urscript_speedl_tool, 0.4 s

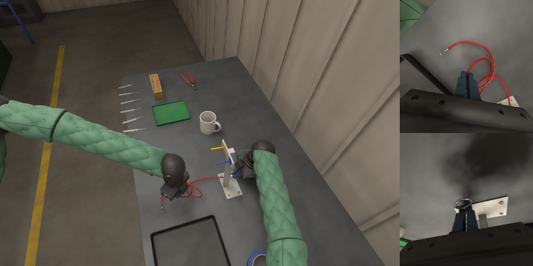R 145 895 481, -38 92 3, 16 10 -98, 4. L -97 846 372, 0 100 1, 55 -1 84, 4. Camera 916, -1 78 62, 100 1 0

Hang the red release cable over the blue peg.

speedl(in_tool([0.001, 0.000, 0.000, 0.00, 0.00, 0.00]), a=5) # right
rq_move(255) # right
speedl(in_tool([-0.069, 0.058, -0.198, 0.00, 0.00, 0.62]), a=5) # left
rq_move(255) # left
